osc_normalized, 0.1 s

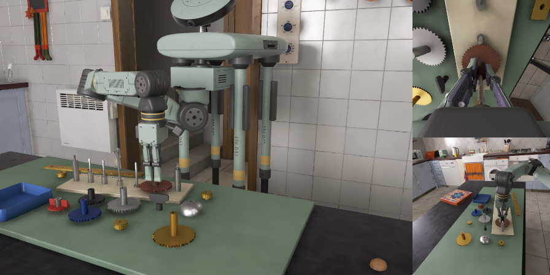R 589 156 69, 0 0 -100, -93 -36 0, 15. Base. Camera 1258 811 395, -79 -57 -24, -58 81 0

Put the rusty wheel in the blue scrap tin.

[0.002, 0.001, 0.034, 0.000, 0.000, 0.000, 1.00, 0.000, 0.000, 0.000]
